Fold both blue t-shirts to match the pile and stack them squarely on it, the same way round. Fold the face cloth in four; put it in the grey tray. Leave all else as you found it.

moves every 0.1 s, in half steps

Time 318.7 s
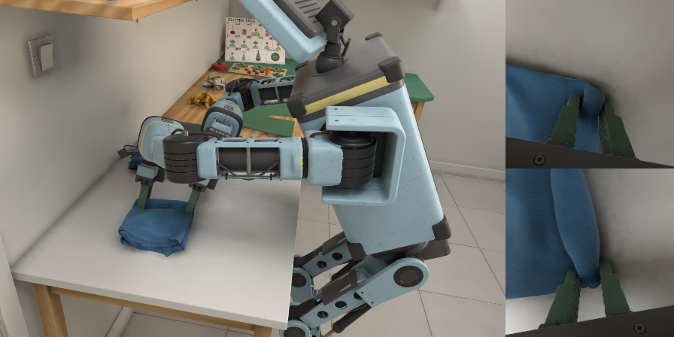C529 R465673485469591474507529595023e499612574 L431672487481594472507529595023e470601434

R499502494490500500500 L499502494490500502500
R499500492490500500494 L499502492490500502494
R499500492490500500500 L499500492490500500500
R499502494490500500495 L499500494492500501495
R499502496492500501500 L501502496492500501500
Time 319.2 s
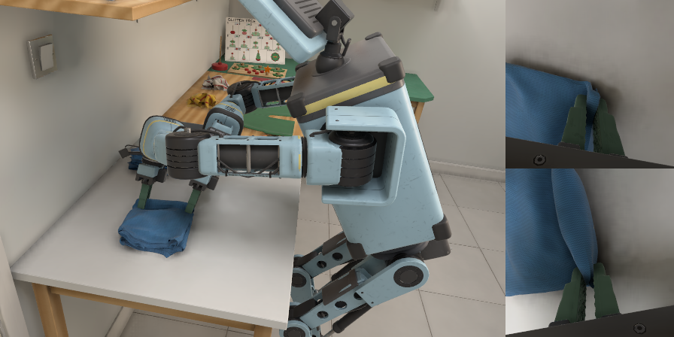C529 R465673483468588465507538592010e501615577 L431672486480591464506538592010e470601437

R500502498492500501500 L500502498490500500500
R500502498494500501500e503500509
R500502500498500500497
hold
R498504500500500500495 L498502498500500500495
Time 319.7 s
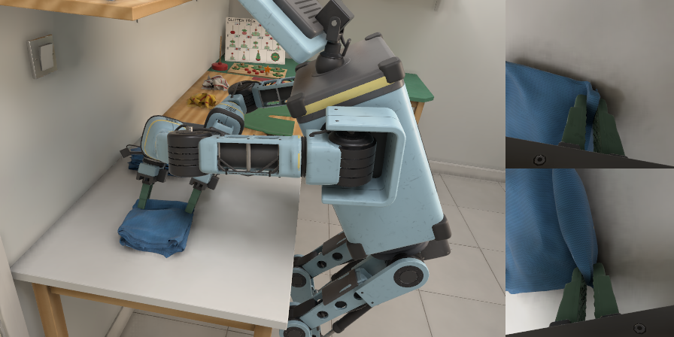C529 R465673483468587462506542590010e501615579 L431672485480589460506542590010e471601440

L498502498500500500495
hold
R500504500 L500502500
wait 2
R500502502 L498500500
R500490500506500499500 L498490500504500499500
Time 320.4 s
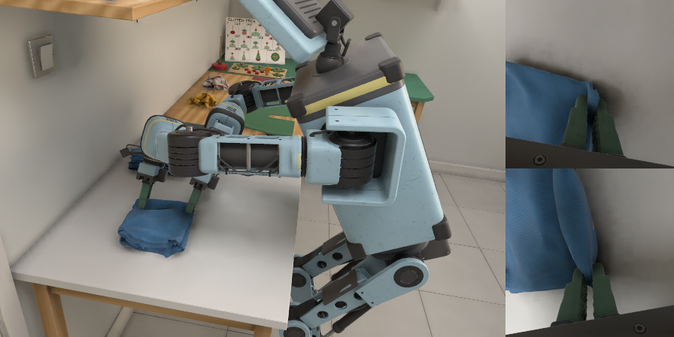C529 R465672483468587462506542590008e501615579 L431672485480589460506542590008e471601440

R498478500510500498500 L498478498510500500500
R498470498512500498500 L498470498512500500500
R500468498510500500500 L500466498510500500500
R502466498510500500500 L500466498510500500500e496474473
R500468498510500500500 L500470498510500500500
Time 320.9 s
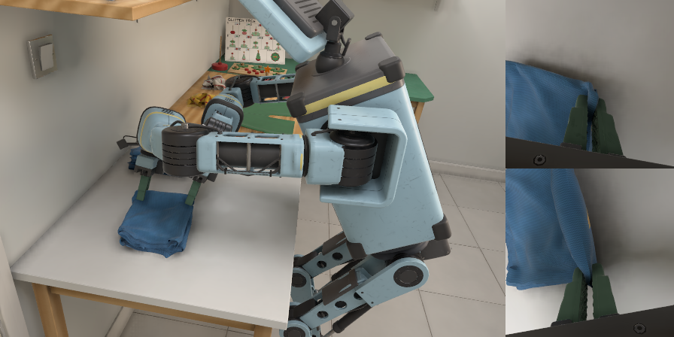C529 R465664482469590471507533594008e498609575 L431663485480593469506533594007e469596433

R500480498 L500482500506500499500
hold
R500500502500500500500
hold
hold
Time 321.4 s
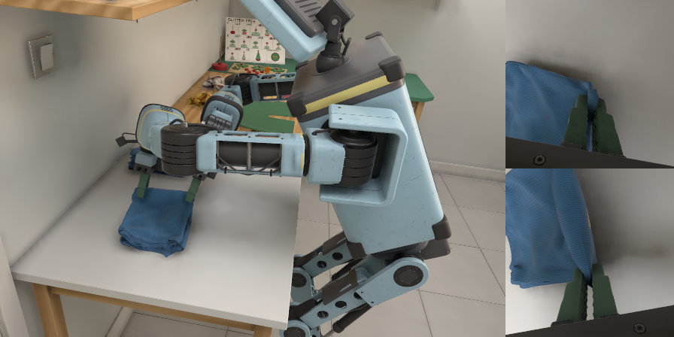C529 R465663482469591472507531595008e497607573 L431662485481594471507531595007e469594431

R500496498502500500500 L498496498502500500500
R501474496512500500500 L499474496512500500500
R499450492523500497500 L499450492522500499500
R500438488529500498500 L500438488529500498500
R502438488529500498500e479434438 L500440488529500496500
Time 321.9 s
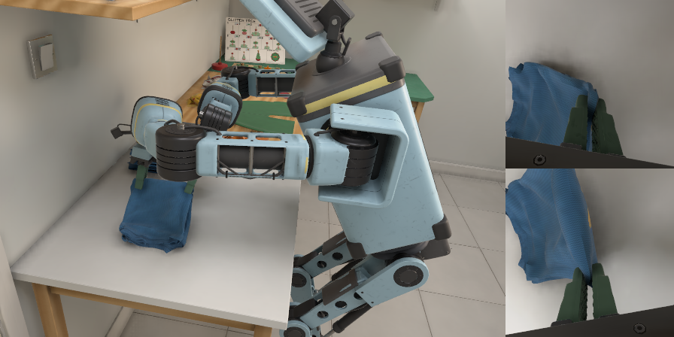C529 R465652480470594488507515599008e493599566 L430652483481597487507515599007e469591421

R502440490529500498500 L500440490527500498500
R499438492529500498500 L499438492527500498500
R501432494529500496500 L501434494529500498500e508478449
R502428498529500496500 L501430496529500498500e509476453
R504428501529500498500 L502428500529500496500
